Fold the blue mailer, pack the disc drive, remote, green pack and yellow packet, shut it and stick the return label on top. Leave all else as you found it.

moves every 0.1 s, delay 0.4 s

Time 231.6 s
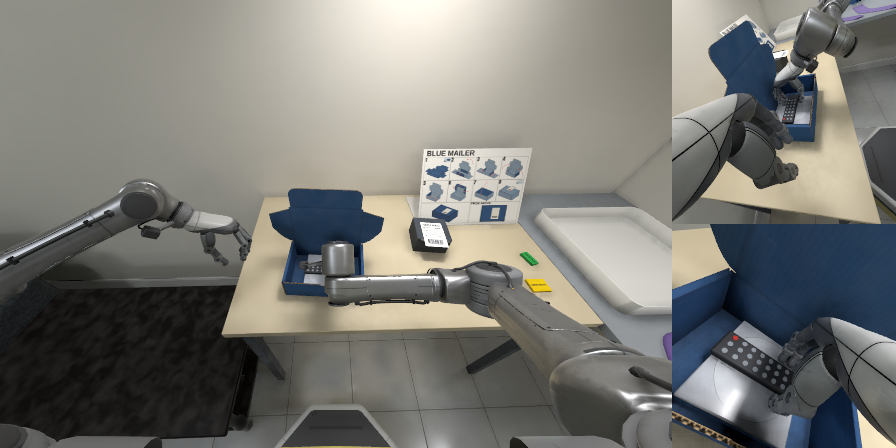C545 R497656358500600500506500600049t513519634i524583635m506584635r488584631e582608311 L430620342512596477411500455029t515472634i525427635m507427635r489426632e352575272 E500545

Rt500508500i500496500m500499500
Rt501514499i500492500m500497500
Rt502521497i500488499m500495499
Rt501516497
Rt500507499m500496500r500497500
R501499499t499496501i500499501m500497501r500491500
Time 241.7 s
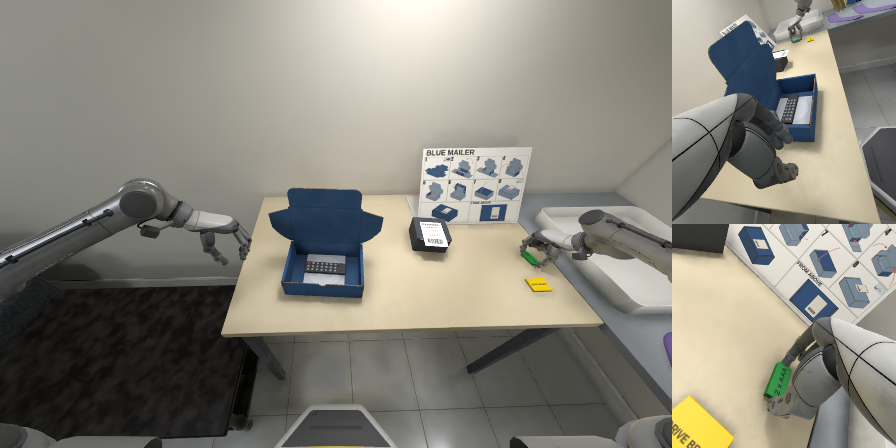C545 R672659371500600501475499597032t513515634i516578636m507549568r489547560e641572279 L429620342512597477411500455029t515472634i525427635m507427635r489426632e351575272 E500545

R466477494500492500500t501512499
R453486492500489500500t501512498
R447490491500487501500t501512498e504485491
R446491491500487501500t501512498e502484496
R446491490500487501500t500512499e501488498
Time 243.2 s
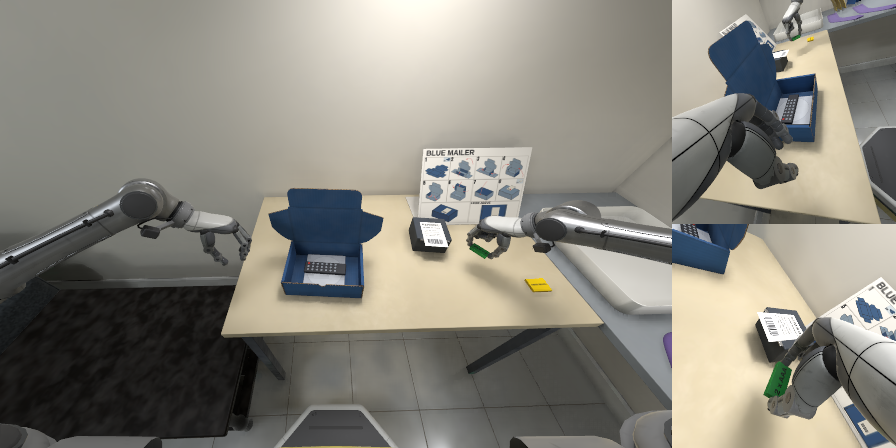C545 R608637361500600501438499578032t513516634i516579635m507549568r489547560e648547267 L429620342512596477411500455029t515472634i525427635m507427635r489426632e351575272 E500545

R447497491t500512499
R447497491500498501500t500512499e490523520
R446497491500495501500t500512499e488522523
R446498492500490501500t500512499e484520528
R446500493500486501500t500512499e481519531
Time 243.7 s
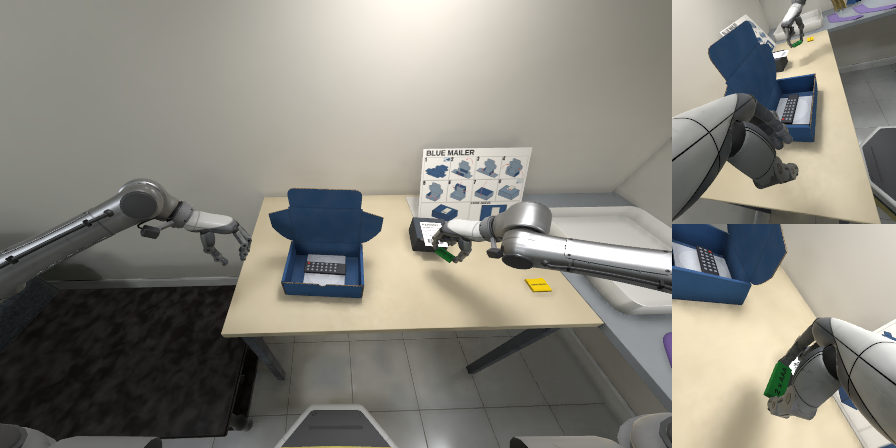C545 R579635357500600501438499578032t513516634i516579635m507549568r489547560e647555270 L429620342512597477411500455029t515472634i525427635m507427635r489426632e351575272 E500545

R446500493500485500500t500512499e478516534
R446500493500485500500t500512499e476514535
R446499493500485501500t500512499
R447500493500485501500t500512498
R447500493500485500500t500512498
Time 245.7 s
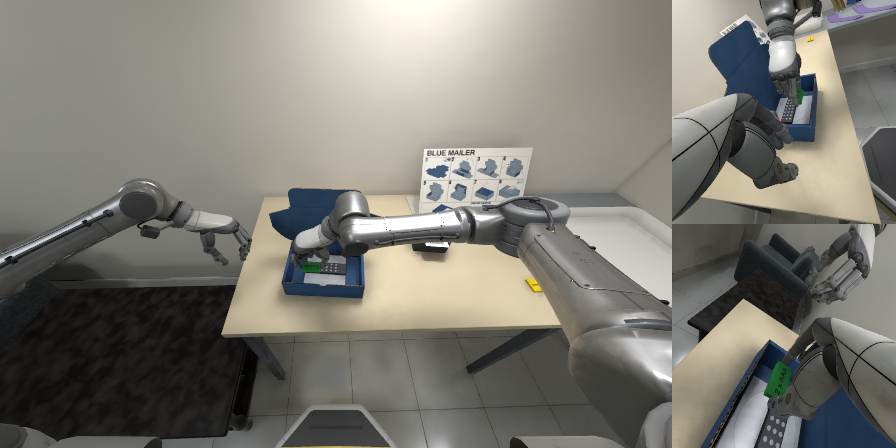C545 R479636346498600500400498506032t513516634i516579635m507549568r489547560e591576326 L430620342512596477411500455029t515472634i525427635m507427635r489426632e352575272 E500545

R503529501t499512499
R502531500t499512498
R501528499t499512498i502488498
R500523498t499512498
R501516499t499512499
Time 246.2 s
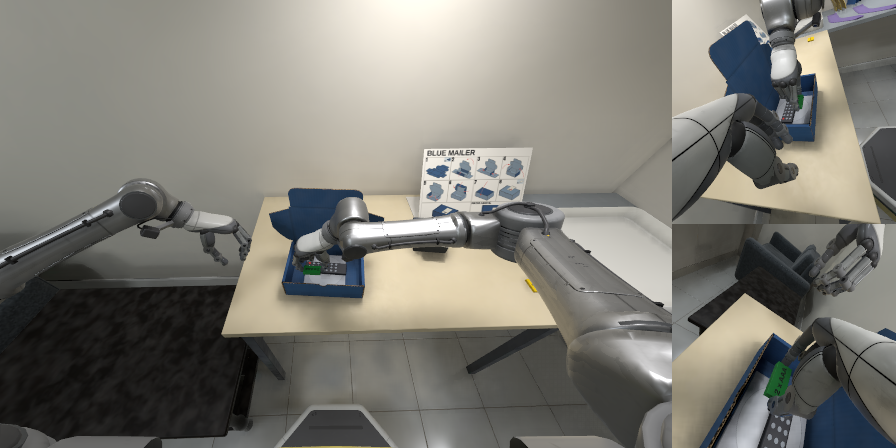C545 R480643347498600500400498506032t513516634i516579635m507549568r489547560e590578325 L430620342512596477411500455029t515472634i525427635m507427635r489426632e352575272 E500545

R502510499t499509499i501491498
R501504499t500503500i500497500
Rt500500499i500501500
R501501499500500500500t500499500
Ri500501500
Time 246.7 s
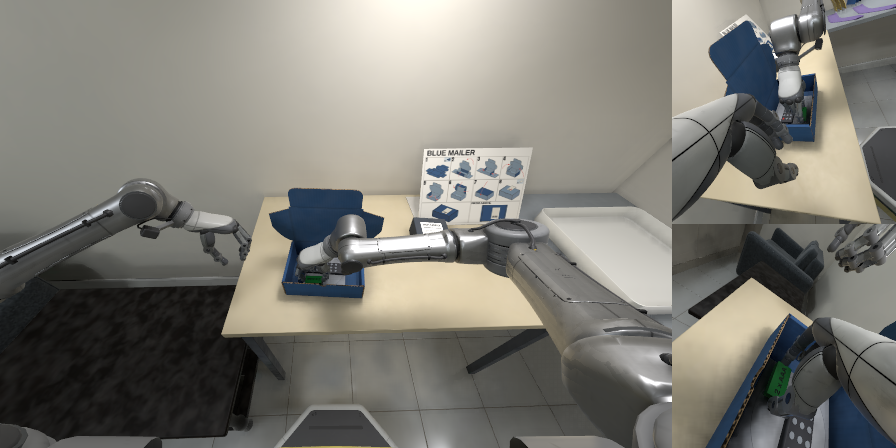C545 R480656347498600500400498506032t513516634i517579636m507549568r489547560e588587322 L430620342512596477411500455029t515472634i525427635m507427635r489426632e352575272 E500545

Rt500499501
Rt500496500i500503500
Rt499492500i500509500m500499504r500498503
Rt499491500i500510500m500499506r500497507
Rt499491500i500506500m500500506r500497507
Rm499500507r500499506
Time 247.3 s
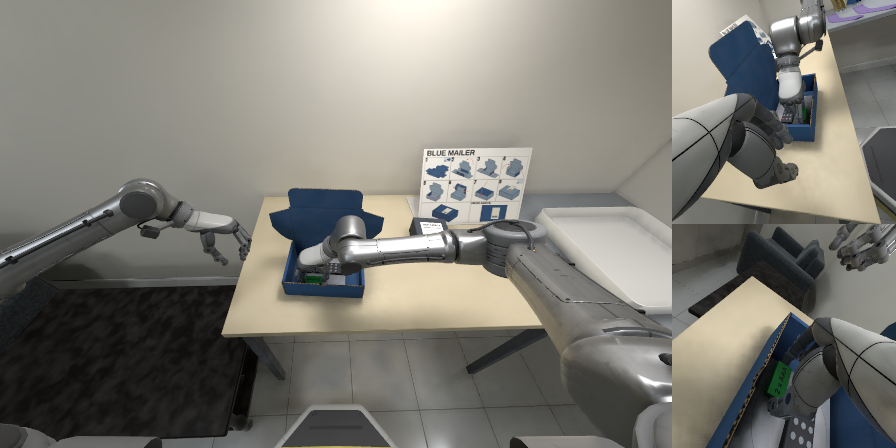C545 R480656347499600500400499506034t513515634i517581636m507549568r489547560e588587322 L430620342512596477411500455029t515472634i525427635m507427635r489426632e352575272 E500545

Rm499500506r500500504
Ri500499500m500499505r500500503
hold
Rt500498500
Rt500499500r500500501
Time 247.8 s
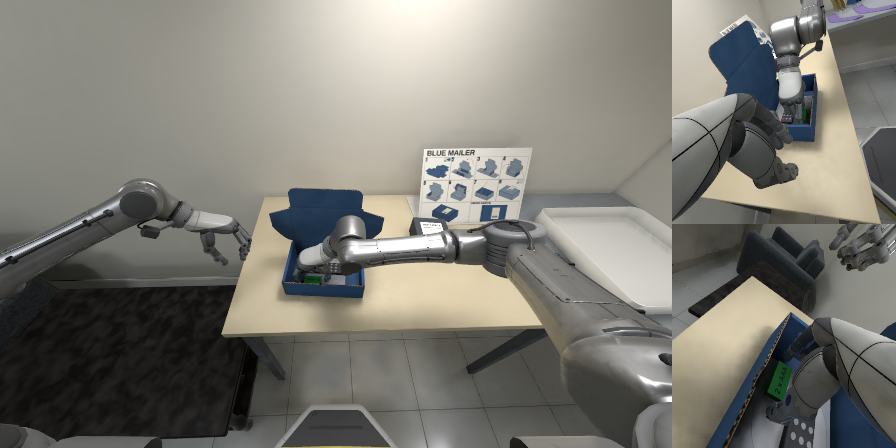C545 R480656347499600500400499506045t512508634i517591636m507548575r489544568e588587322 L430620342512596477411500455029t515472634i525427635m507427635r489426632e352575272 E500545

hold
hold
Rt500500501
hold
Rt500501500
hold
hold
Rt500501500
hold
Rt500502500
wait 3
Rt500502500
hold
Rt500503500
hold
hold
R501492499
R500481499
R500467499
R503458498
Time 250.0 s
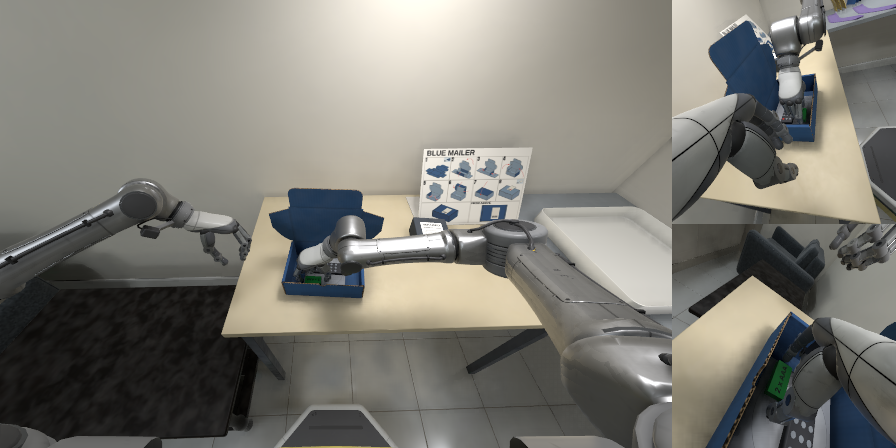C545 R480656347499600500400499506044t512508634i517590636m507547580r489544571e588587322 L430620342512596477411500455029t515472634i525427635m507427635r489426632e351575272 E500545

R513461498500502500500t500501500
R524470498500504500500e523477498
R539483497500507500500t500501500e535485488
R550493497500509500500
R556498496499510500500
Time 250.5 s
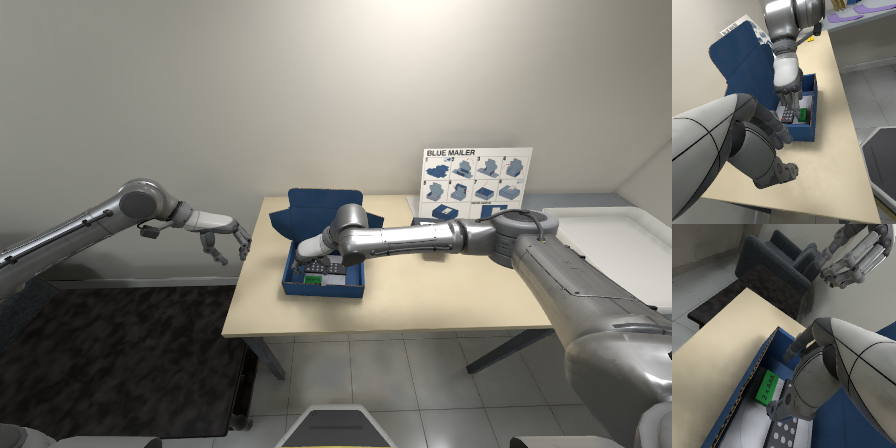C545 R480646347498600500400498506042t512510634i517590636m507547580r489544571e590580324 L430620342512596477411500455029t515472634i525427635m507427635r489426632e352575272 E500545

R556499496499510500500
R555499497500509500500
R554498497500509499500
R555498496499510499500
R555498497500510500500
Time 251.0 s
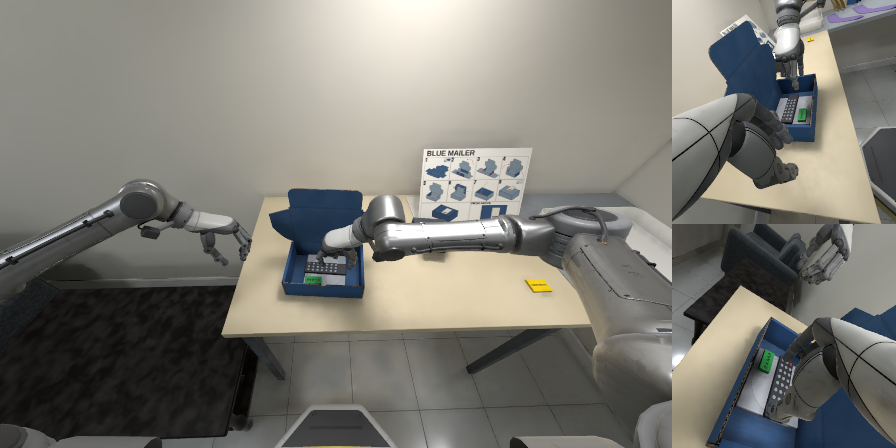C545 R498635346498600501402498518041t512511634i517590636m507547580r489544571e611574315 L430620342512596477411500455029t515472634i525427635m507427635r489426632e351575272 E500545

R555498497500510500500
R555498497500510500500
R554499497500510500500
R554501497499511499500
R554503499499512499500
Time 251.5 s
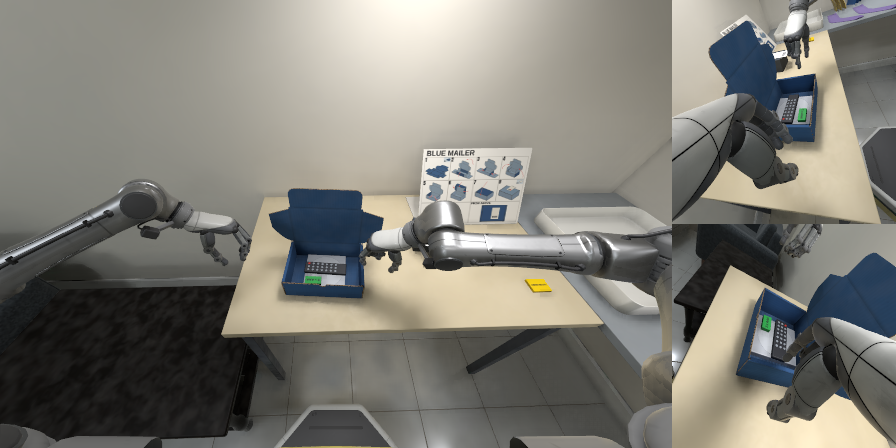C545 R528634344498600501407498536041t512511634i517590636m507547580r489544571e633567295 L429620342512596477411500455029t515472634i525427635m507427635r489426632e351575272 E500545

R554504500500513500500
R554505500501514500500
R554505500500514500500e509482473
R554506501500514500500e506482478
R553506501500514499500
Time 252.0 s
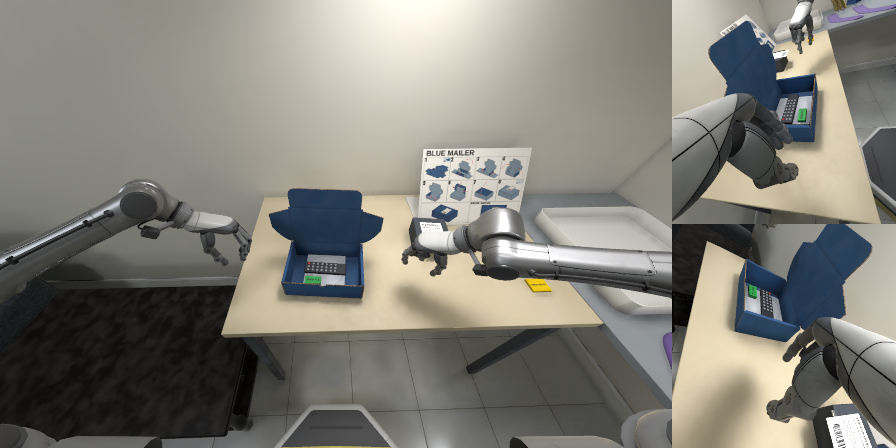C545 R558634343499600501416498554041t512511634i517590636m507547580r489544571e646556275 L429620342512596477411500455029t515472634i525427635m507427635r489426632e351575272 E500545

R553506500500514499500
R554505501501514500500
R554505500501514500500
R554506500500514499500
R554507500500514499500
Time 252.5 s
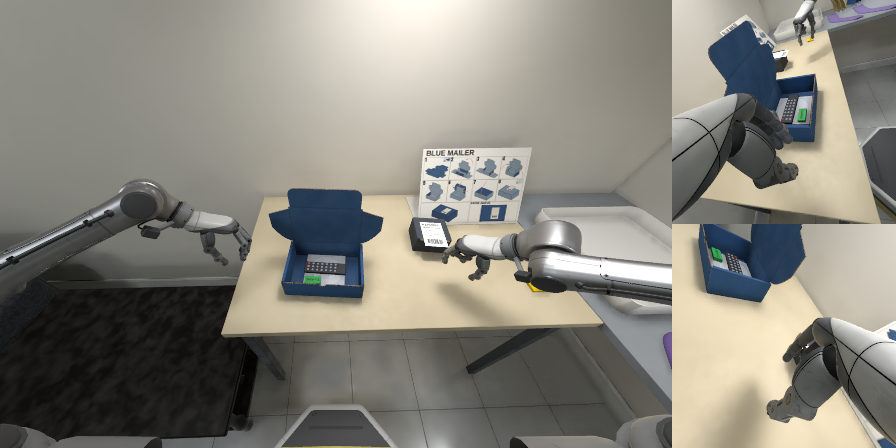C545 R590638344499600502434498575041t512511634i517590636m507547580r489544571e650546260 L429620342512596477411500455029t515472634i525427635m507427635r489426632e351575272 E500545

R553508501500515500500
R553508501501515500500
R553508501501515499500
R553508500500515499500
R553508500500515499500
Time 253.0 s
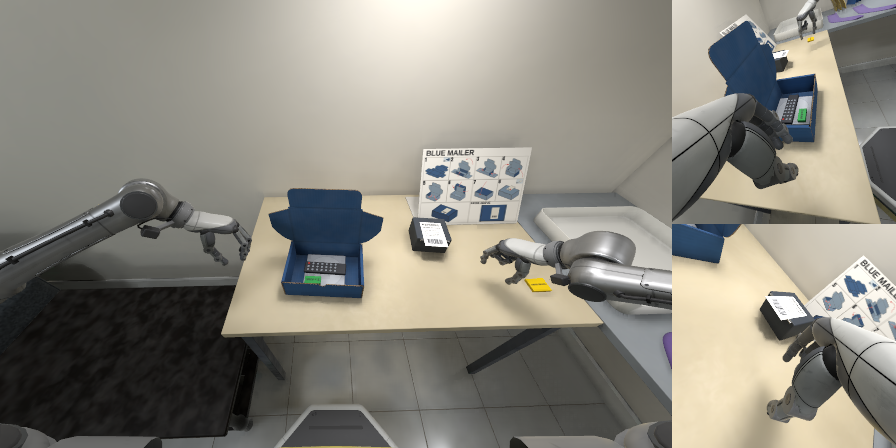C545 R620641344499600502457497590041t512511634i517590636m507547580r489544571e651541252 L429620342512597477411500455029t515472634i525427635m507427635r489426632e351575272 E500545

R554507501501515499500
R550507501500514499500
R531504501500509499500
hold
hold
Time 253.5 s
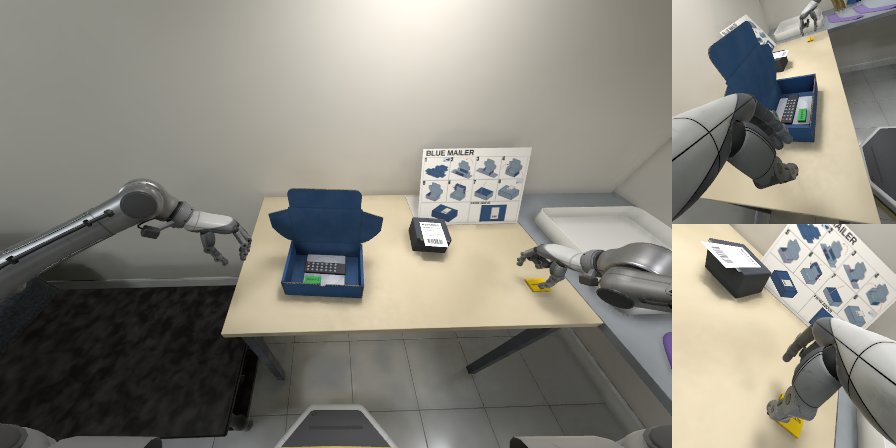C545 R646646345499600503481497598041t512511634i517590636m507547580r489544571e652542250 L429620342512597477411500455029t515472634i525427635m507427635r489426632e351575272 E500545

R499498500
hold
hold
Rt500498500i500503500
Rt498492501i499511500
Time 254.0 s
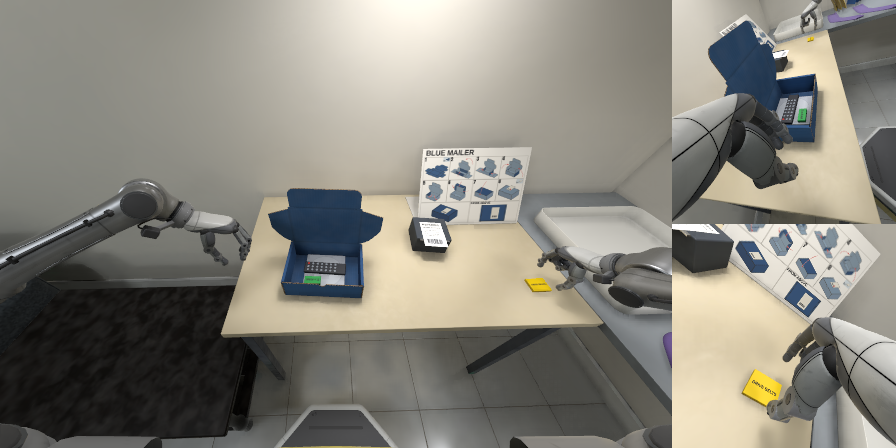C545 R663648345500600503497497600041t512511634i517590636m507547580r489544571e652544251 L429620342512597477411500455029t515472634i525427635m507427635r489426632e351575272 E500545

Rt497484501i499518500
Rt497482499i500518498
Rt498487498
hold
hold
hold
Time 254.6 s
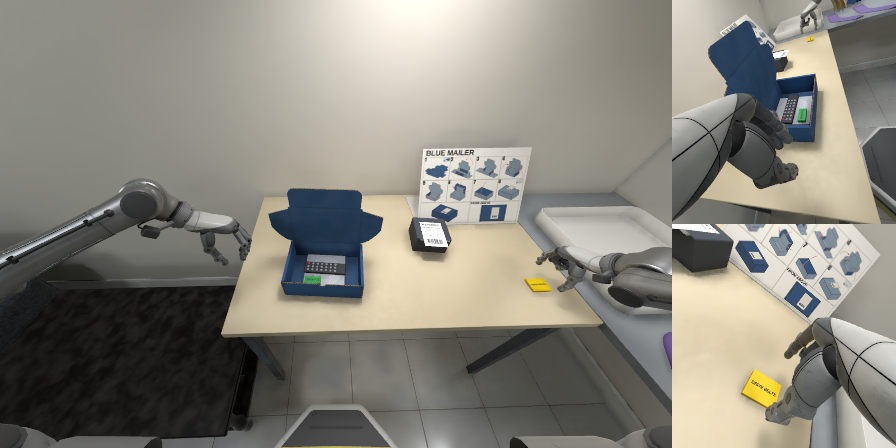C545 R663648345501600503497497600056t511502635i516602636m507547580r489544571e652544251 L429620342512597477411500455029t515472634i525427635m507427635r489426632e351575272 E500545

R499502499t501504501i500501500
R499506499t501507501i500498500
R499508498t502510501i500494500
R499508498500500501500t502510500i500491500
R499507499t502510500i500490500
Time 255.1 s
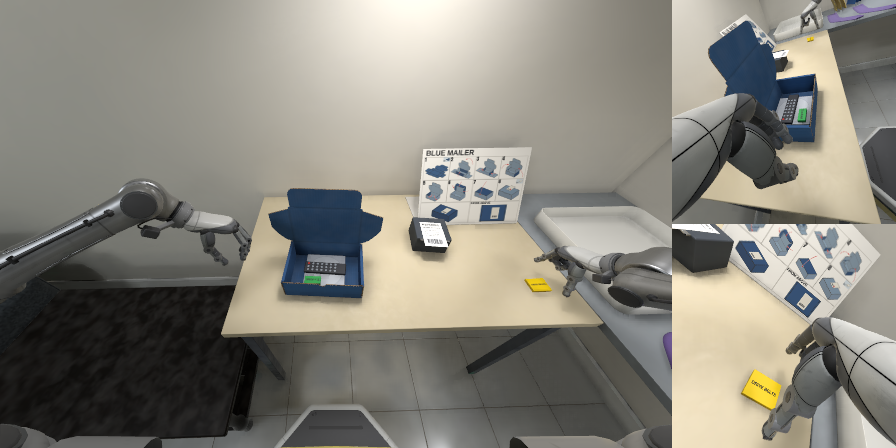C545 R663648345501600503497497600071t509490633i516608636m507547580r489544571e652544251 L429620342512597477411500455029t515472634i525427635m507427635r489426632e351575272 E500545

R499506500t502509497i500490496
R499507499t502510494i500490493
R499507498t501507497i500497500
R499507498t500507498i500495500m500500498r500500498
R499507499t500501498i500498497m500500501r500499500
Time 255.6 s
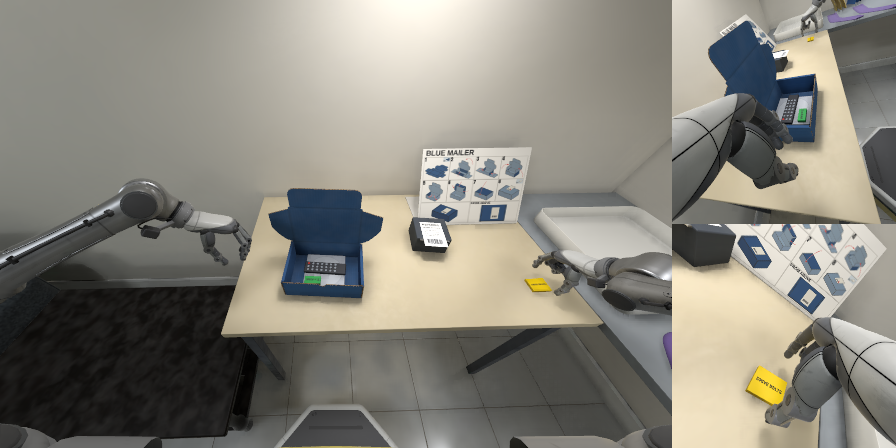C545 R663653345500600503497497600050t511505634i516596636m507547580r489544571e652547252 L429620342512597477411500455029t515472634i525427635m507427635r489426632e351575272 E500545

R499507499t500500499i500500499m500500501
R499507499t500502500i500499501m500500499r500500499
R499507499t500499498i500500497m500501500r500501500
R499508499t500501500i500498498
R500508499t500504500i500496499m500500498r500500499
